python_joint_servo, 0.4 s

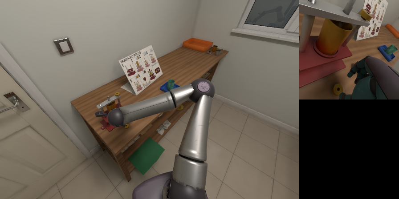R joints 31 58 89 119 -102 86 115, 478 161 64, 8 3 -100, 92 -38 6, 24, tips 15 19 124, 15 75 125, 6 43 74, -10 40 66, -22 39 59. Torso joints 620. Base. Camera 22 132 651, 70 -19 -68, -26 -97 0
arm.servo_j([0.538, 1.017, 1.550, 2.081, -1.776, 1.496, 2.003])
arm.gripper.move(0.024)
arm.move_thumb(0.015, 0.019, 0.124)
arm.move_index(0.015, 0.075, 0.125)
arm.move_middle(0.006, 0.043, 0.074)
arm.move_ring(-0.010, 0.040, 0.066)
arm.move_little(-0.022, 0.039, 0.059)
torso.move(0.620)
base.move(0.000, 0.000, 0.000)

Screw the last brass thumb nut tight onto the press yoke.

arm.servo_j([0.496, 1.046, 1.505, 2.031, -1.734, 1.512, 1.954])
arm.gripper.move(0.025)
arm.move_index(0.015, 0.074, 0.125)
arm.move_little(-0.021, 0.039, 0.059)
